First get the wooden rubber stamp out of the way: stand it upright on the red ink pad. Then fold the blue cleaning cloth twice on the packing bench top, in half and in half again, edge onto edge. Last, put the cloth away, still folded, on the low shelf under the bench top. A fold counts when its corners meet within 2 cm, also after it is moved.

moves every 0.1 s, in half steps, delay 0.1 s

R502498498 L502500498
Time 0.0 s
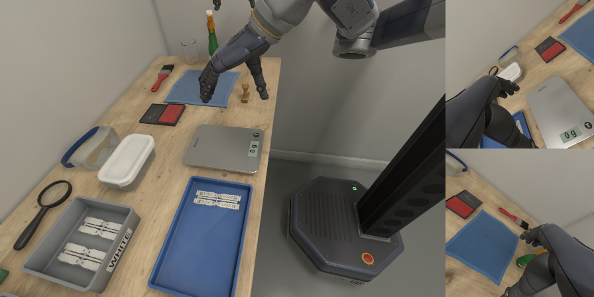C548 R503547446500600500403500524096t515488623i521606624m504606625r487607622l472604602e580541478 L500563347500600500597500476096t515512623i521394624m504394625r487393622l472396602e572553379

hold
R504500496500498500500
R505504493498496502500e501520492 L502498498
R507508491496494504500e505532487
R509512489496492504500e506538485
R513514489497490506500e510548481
R515516490495488507500e513556474
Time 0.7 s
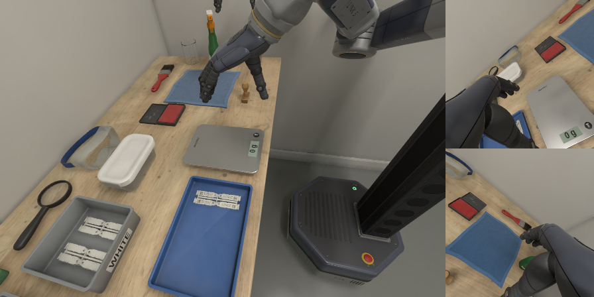C548 R504549445498600498402498519096t515488623i521606624m504606625r487607622l472604602e581547476 L500563347500600500597500476096t515512623i521394624m504394625r487393622l472396602e572553379

R517518492495490509500e517562468
R521522494495490509500e522568461
R526526499495492511500e527570453
R529528505495494511500e533570448
R533532509497498508500e536568442
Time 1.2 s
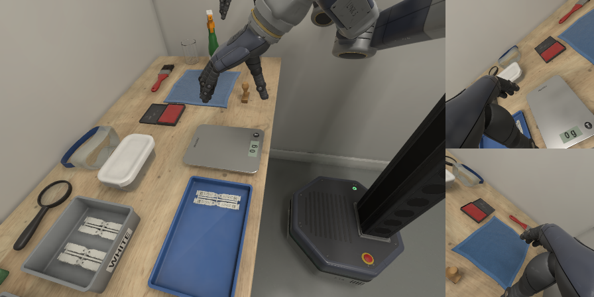C548 R509555443490599492401491510096t515488623i521606624m504606625r487607622l472604602e587565466 L500563347500600500597500476096t515512623i521394624m504394625r487393622l472396602e572553379

R539536512497500508500e540564437
R546540517499502506500e545560433
R551544523502506504500e547554431
R555546522504508502500e549546430
R559548522504508500500e549538430
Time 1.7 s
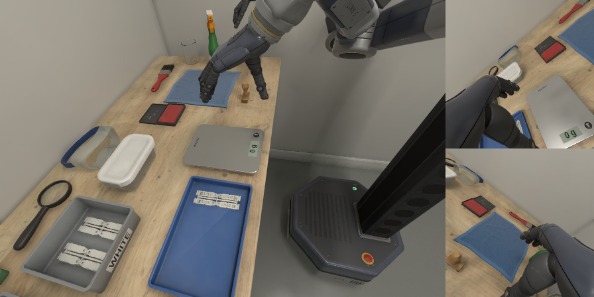C548 R520566448482598490402484511096t515488623i521606624m504606625r487607622l472604602e599582448 L500563347500600500597500476096t515512623i521394624m504394625r487393622l472396602e572553379

R563546521506508495500e549528432
R564544519505510493500e548520437
R562542518505510491500e544516441
R560540516507508491500e539512448
R556534512507506491500e533508454
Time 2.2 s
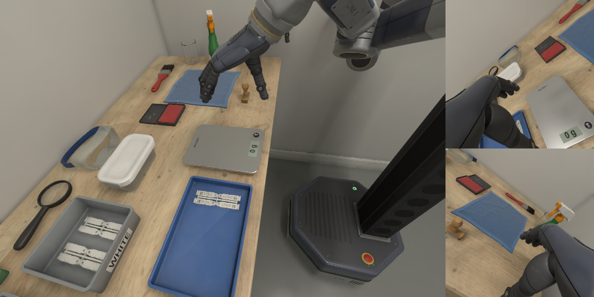C548 R537579454485599496403486519096t515488623i521606624m504606625r487607622l472604602e613590429 L500563347500600500597500476096t515512623i521394624m504394625r487393622l472396602e572553379

R549526509505506491500
R541520504505506491500
R530514503503504494500
R516508500
R506502499
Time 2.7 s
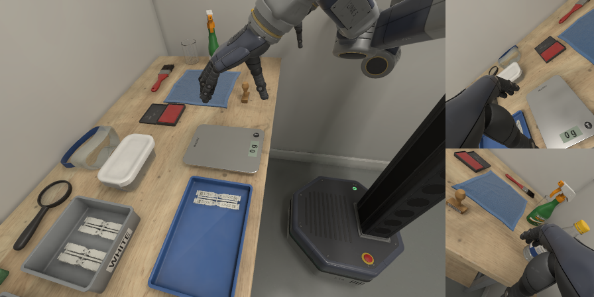C548 R549586457492600501403492524096t515488623i521606624m504606625r487607622l472604602e621591419 L500563347500600500597500476096t515512623i521394624m504394625r487393622l472396602e572553379

hold
hold
R502498498
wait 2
R504498498
hold
R504498498
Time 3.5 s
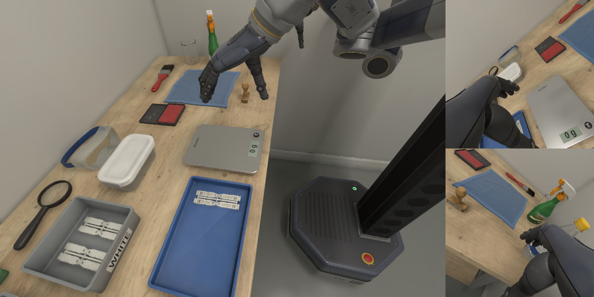C548 R550586457493600501403493524096t515488623i521606624m504606625r487607622l472604602e621591419 L500563347500600500597500476096t515512623i521394624m504394625r487393622l472396602e572553379

hold
R502498498
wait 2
L496496502500500502500
L489488511500498504500e497508494
L482480524501498506500e497516488
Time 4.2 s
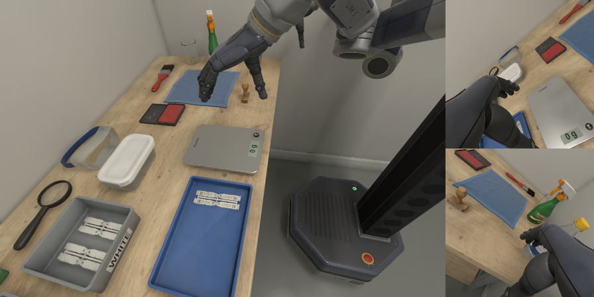C548 R550586457493600501403493524096t515488623i521606624m504606625r487607622l472604602e621591419 L499562348499600500597500476096t515512623i521394624m504394625r487393622l472396602e572553379

L476476537501498510500e499520486
L471472551501498512500e498526482
L473470565501498512500e496530478
L476474577503498512500e495532474
L482480592503500512500e497534470
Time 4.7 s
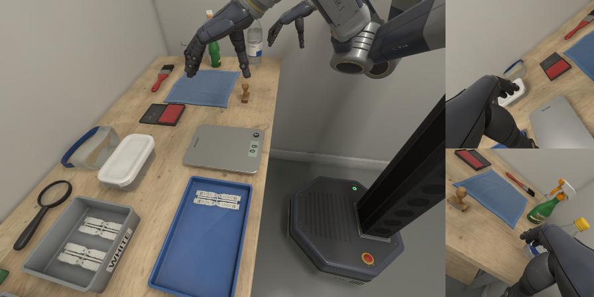C548 R550586457493600501403493524096t515488623i521606624m504606625r487607622l472604602e621591419 L492556360491600500597509478096t515512623i521394624m504394625r487393622l472396602e571559375

L493490603503502510500e497536468
L504506610505502508500e498536466
L514522611505502506500e498536464
L526536610e500532464
L537550603504504500500e500530464
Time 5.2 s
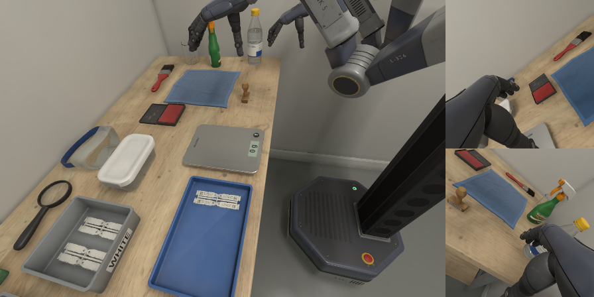C548 R550586457493600501403493524096t515488623i521606624m504606625r487607622l472604602e621591419 L491557392483599502596517477096t515512623i521394624m504394625r487393622l472396602e570568366

L544560592504504498500e500528464
L547568579502502496500e501524468
L545570564502500496500e501520472
L544566550502500496500e501518476
L540556536500500496500e502514480
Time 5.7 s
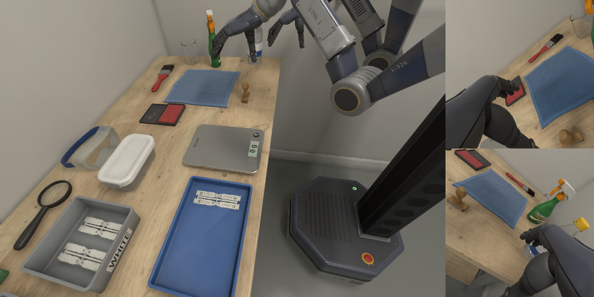C548 R550586457493600501403493524096t515488623i521606624m504606625r487607622l472604602e621591419 L503575415486599503596514476096t515512623i521394624m504394625r487393622l472396602e571575357

L531542523500500496500e501508486
L519528512e499506490
L511512505
L504502500
hold
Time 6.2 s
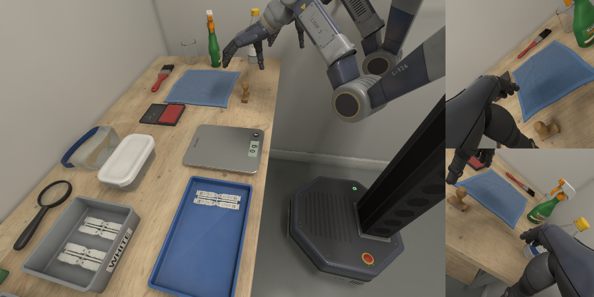C548 R550586457493600501403493524096t515488623i521606624m504606625r487607622l472604602e621591419 L508583420488599503596512476096t515512623i521394624m504394625r487393622l472396602e571578353

hold
hold
hold
L501496494
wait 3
L504522496t500492501i500508501m500508500r500508500l500506503
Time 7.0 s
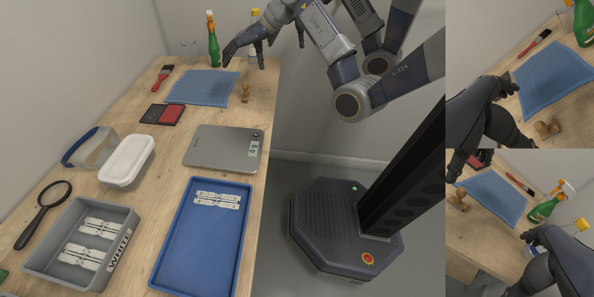C548 R550586457493600501403493524096t515488623i521606624m504606625r487607622l472604602e621591419 L508583420488599503596512476096t515512623i521394624m504394625r487393622l472396602e571578353

L504546496500502500500t500489501i500512501m500512500r500512500l500509505
L503564494t500488501i500513501m500512500r500512500
L503570494500502500500t500488500i500511500m500512500r500512500l501506503
L504568496t500488500i500511500m500512500r500512500l501509503
L502562498t500488500i500510500m500512500r500512500l500510502
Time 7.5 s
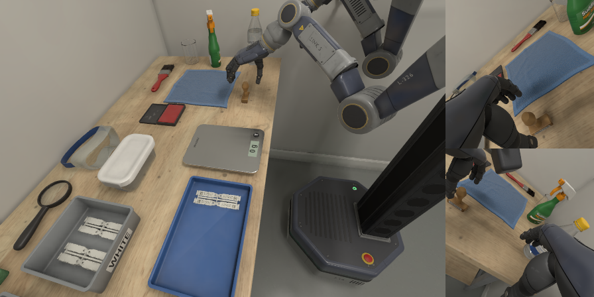C548 R550586457493600501403493524096t515488623i521606624m504606625r487607622l472604602e621591419 L509598419488599503596512474071t515496624i521412626m504410625r488410622l472406607e574582348

L502550498t500498500i500499500m500501500r500506500l500508501
L502536498t500494500i500502500m500501500r500505500l499505499
L502528498t500499500i500503500m500504500l499495498
L502526498t500496500i500504500m500505500r500503500l499502498
L502524498t500497500i500505500m500505500r500502500l500501499
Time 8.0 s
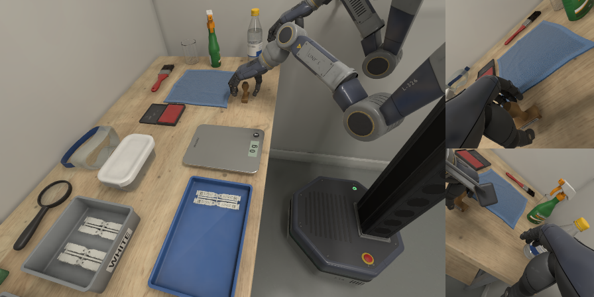C548 R550586457493600501403493524096t515488623i521606624m504606625r487607622l472604602e621591419 L509610419488599503596512474054t515487625i521419626m504419625r488420622l472416610e577584344

L502520498t500496500i500502500m500501500l500504500
L502512498t500490499i500505499m500502499
Lt500498500i500502500m500501500
Lt501493499i500504499m500503499
L498506498t501490499i500506500m500504500r500507500l500507500
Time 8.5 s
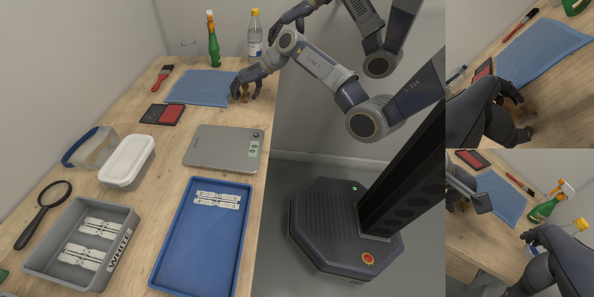C548 R551586457493600501403493524096t515488623i521606624m504606625r487607622l472604602e621591419 L509613419489599503596512474045t515482624i521424625m504422625r488422622l472420609e577585343

Lt501486498i500507499m500505499
Lt501488498i500506499m500504500r500507500l500506500
Lt501490498i500506499m500505500r500505500l500505500
Lm500504500r500504500l500505500
Lt500495500i500504500m500504500r500504500
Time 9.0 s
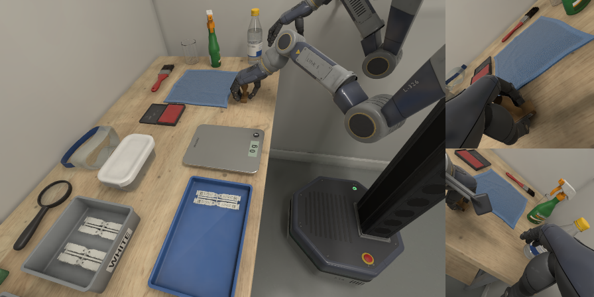C548 R550586457493600501403493524096t515488623i521606624m504606625r487607622l472604602e621591419 L509614419489599503596512474023t516469622i521432624m504430625r488431622l472429609e577585343

Lt500494499i500505499m500504499r500504500l501503500
Li500506499m500503500l501503500
Lt500493498i500507499m500503500l500503500
Lt500492498
Lr500503499l500502500
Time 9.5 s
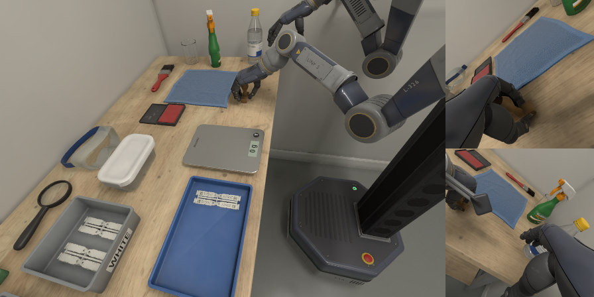C548 R550586457493600501403493524096t515488623i521606624m504606625r487607622l472604602e621591419 L509614419488599503596512474021t516468623i521434625m504433625r488434622l472434609e577585343

L498490496t500491498i499507499m500503500
L489470495l500502500
L471446491t500489497i500507498m500503499r500501500
L452434487
L434442483
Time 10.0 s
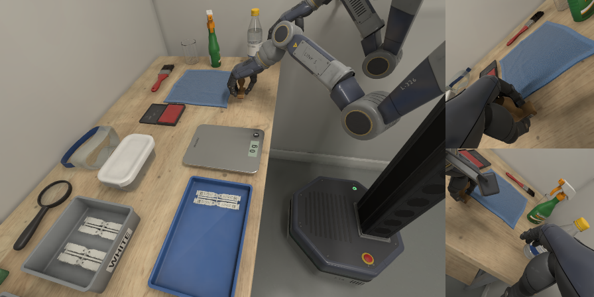C548 R550586457493600501403493524096t515488623i521606624m504606625r487607622l472604602e621591419 L504606418488599503596512474020t516469623i521434625m504434625r487435622l472437609e575584344

L415466477500502502500
L405484474
L403492474502502504500
L403494474502502504500
L405496474
